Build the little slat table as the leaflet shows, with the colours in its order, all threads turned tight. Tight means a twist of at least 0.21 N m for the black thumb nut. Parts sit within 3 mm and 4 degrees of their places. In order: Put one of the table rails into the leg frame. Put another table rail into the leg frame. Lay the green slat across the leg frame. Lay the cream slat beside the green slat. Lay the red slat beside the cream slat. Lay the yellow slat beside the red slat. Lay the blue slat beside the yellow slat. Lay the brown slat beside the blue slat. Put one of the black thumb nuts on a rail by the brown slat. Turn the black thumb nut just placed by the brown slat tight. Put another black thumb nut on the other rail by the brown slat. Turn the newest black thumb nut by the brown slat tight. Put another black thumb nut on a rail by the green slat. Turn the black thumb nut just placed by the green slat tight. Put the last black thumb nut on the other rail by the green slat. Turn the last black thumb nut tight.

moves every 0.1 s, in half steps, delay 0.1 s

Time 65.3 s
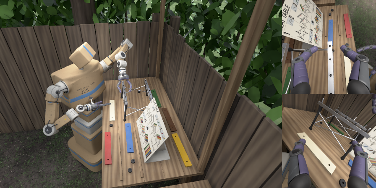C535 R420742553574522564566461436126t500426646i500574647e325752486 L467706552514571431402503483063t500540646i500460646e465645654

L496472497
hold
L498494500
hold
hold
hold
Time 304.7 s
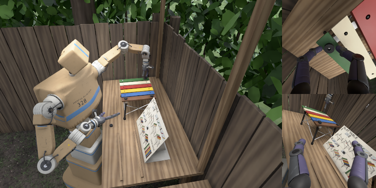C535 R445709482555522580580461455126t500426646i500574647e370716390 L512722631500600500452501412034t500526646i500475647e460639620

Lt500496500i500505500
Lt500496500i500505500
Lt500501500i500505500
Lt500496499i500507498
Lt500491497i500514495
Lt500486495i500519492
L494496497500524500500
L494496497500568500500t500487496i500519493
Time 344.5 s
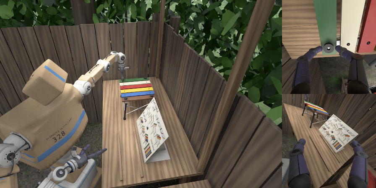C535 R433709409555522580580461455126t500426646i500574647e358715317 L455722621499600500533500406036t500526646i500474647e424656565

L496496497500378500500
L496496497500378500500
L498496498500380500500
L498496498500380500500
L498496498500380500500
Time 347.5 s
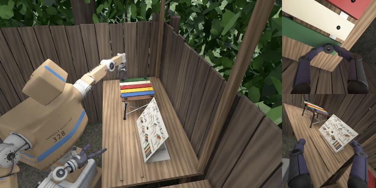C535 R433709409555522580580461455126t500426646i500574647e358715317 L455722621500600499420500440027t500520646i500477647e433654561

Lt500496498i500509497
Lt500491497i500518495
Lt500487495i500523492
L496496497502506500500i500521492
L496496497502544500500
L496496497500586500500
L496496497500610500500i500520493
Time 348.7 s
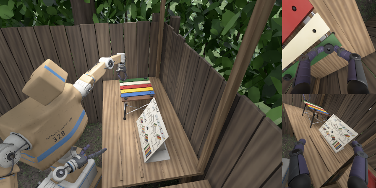C535 R433709409555522580580461455126t500426646i500574647e358715317 L455722622500600500416500554024t500520646i500479646e431649561

L496496497500612500500
L496496497500612498500
L497496496500616498500
L497496496500614500500
L497496496500614500500
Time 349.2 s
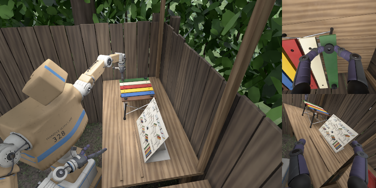C535 R433709409555522580580461455126t500426646i500574647e358715317 L455722622500600500512500599024t500521646i500481646e428644561

L497496496500612500500
L497496496500612500500
L497496496500616500500i500517494
L497496496500614500500
L497496496500614500500e490532511
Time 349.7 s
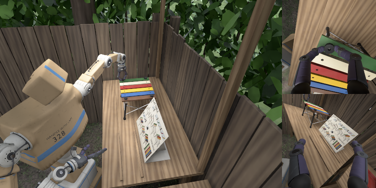C535 R433709409555522580580461455126t500426646i500574647e358715317 L455722622500600500591500541024t500521646i500481646e427645562

L497496496500612500500
L497496496500614500500
L497498496498614500500
L497496496498612500500
L495496495500614500500
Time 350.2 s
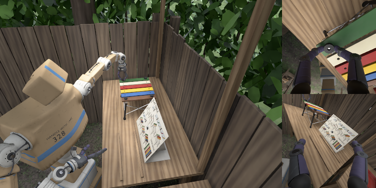C535 R433709409555522580580461455126t500426646i500574647e358715317 L455722622500600500583500445024t500520646i500480647e425654565

L495496495500614500500
L495498495500614500500
L495498495500612500500
L495496495500614500500
L495496495500612500500
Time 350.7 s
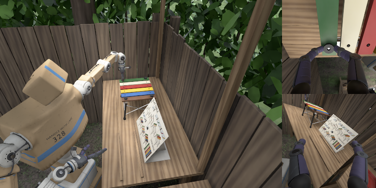C535 R433709409555522580580461455126t500426646i500574647e358715317 L455722622500600500507500400024t500520646i500479647e423657566

L494498497500614500500t500487495i500520493
L494496497500608500500
L496496497500568500500
L496498497500526500500
hold
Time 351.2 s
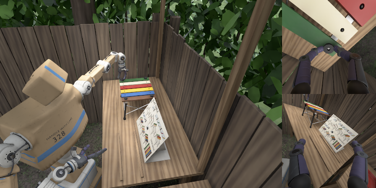C535 R433709409555522580580461455126t500426646i500574647e358715317 L455722621500600500432500427024t500519646i500479647e423659566

hold
Lt500490497i500515495
Lt500497499i500505499
L496496497t500501500i500499500
L496494497500492502500t500503500i500497500
L496496497502452502500t500505500i500495500
L497496496502408500500t500506500i500496499
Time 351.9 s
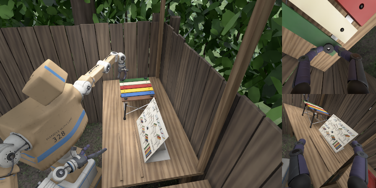C535 R433709409555522580580461455126t500426646i500574647e358716317 L455722621499600500442500418031t500523646i500476647e423659566

L495496495500384498500t500503500
L496496497500380498500t500501500i500499500
L496496497500376500500
L498496498500376500500i500501500e501496496
L498496498500376500500
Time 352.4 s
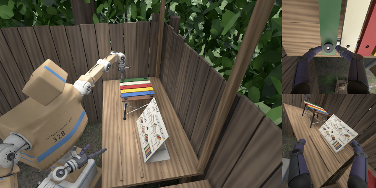C535 R433709409555522580580461455126t500426646i500574647e358715317 L455722621499600500543500410037t500526646i500473647e424656565

L496496497500378498500
L496496497502380500500
L496496497502380500500
L496496497502378500500
L496496497500380498500
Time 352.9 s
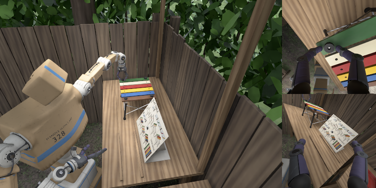C535 R433709409555522580580461455126t500426646i500574647e358715317 L455722621499600500600501498036t500526646i500474647e426650564

L498496498500380498500
L498496500500378500500
L496496499500378502500
L496496497500378500500
L496496497502380500500
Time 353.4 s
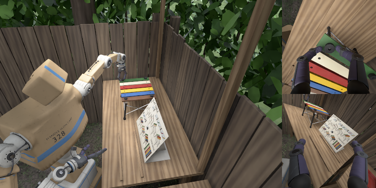C535 R433709409555522580580461455126t500426646i500574647e358715317 L455722621500600500548500588036t500526646i500474647e428645562

L496496497502378500500
L496496497500378500500
L496496497500380500500
L496498499500380500500
L496496499500378500500
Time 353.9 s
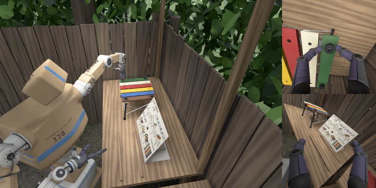C535 R433709409555522580580461455126t500426646i500574647e358715317 L455722621500600500444500583036t500526646i500474647e429645561

L496496497500380500500
L496496497500378500500e510518499
L496496497500378500500
L496498497500380500500
L496498497500380500500
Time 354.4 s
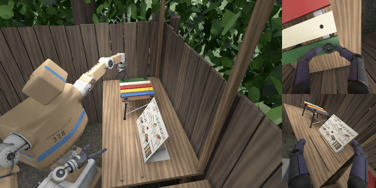C535 R433709409555522580580461455126t500426646i500574647e358715317 L455722621500600500401500490036t500526646i500474647e432650561

L496496497500386500500
L496496497500426500500
L496496497500472500500
hold
hold
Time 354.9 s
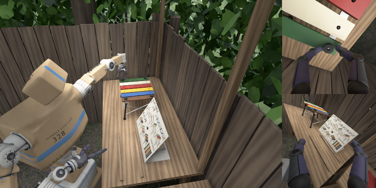C535 R433709409555522580580461455126t500426646i500574647e358715317 L455722621499600500421500439036t500526646i500474647e433653561

Lt500495500i500505500
hold
Lt500495500i500505500
Lt500495500i500501500
Lt500499500i500501500
Lt500495498i500509497
Lt500491496i500517494
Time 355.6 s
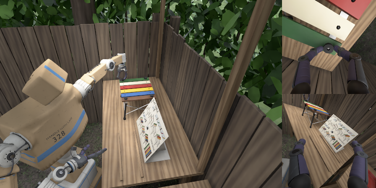C535 R433709409555522580580461455126t500426646i500574647e358715317 L455722621499600500420500439025t500520646i500478646e433653561

Lt500487495i500521492
L496496497500508500500
L496496497500544500500
L496496497500586500500
L497496496500608500500
L497496496500616500500
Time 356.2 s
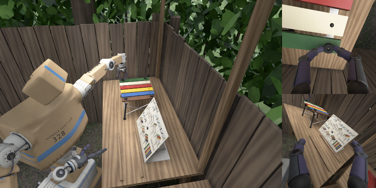C535 R433709409555522580580461455126t500426646i500574647e358715317 L455722621499600500401499486024t500520646i500479646e432651561

L497496496500612500500
L497496496500612500500
L497496496500614500500
L497496496498614500500
L497496496498612500500
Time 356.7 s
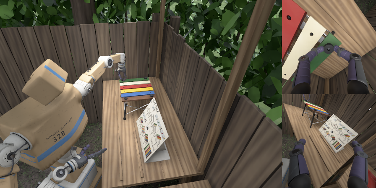C535 R433709409555522580580461455126t500426646i500574647e358715317 L455722622500600500436499577024t500520646i500480646e430646561

L497496496500614500500
L497496496500616500500
L497496496500614500500
L497496496500612500500i500517494
L497496496500614500500
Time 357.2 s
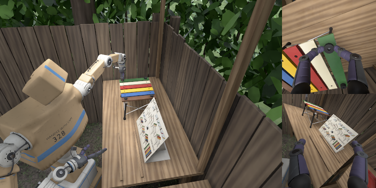C535 R433709409555522580580461455126t500426646i500574647e358715317 L455722622500600501532500595024t500521646i500480646e428644561

L495496495498612500500
L495496495498616500500e493524509
L497496496500616500500
L497496496500614500500
L495496495500614500500
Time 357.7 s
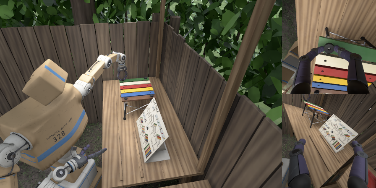C535 R433709409555522580580461455126t500426646i500574647e358715317 L455722622500600501597500523024t500521646i500480646e427647563

L495498495500614500500
L497498496500614502500
L497496496500614502500
L495496495498614500500
L495498495498614500500
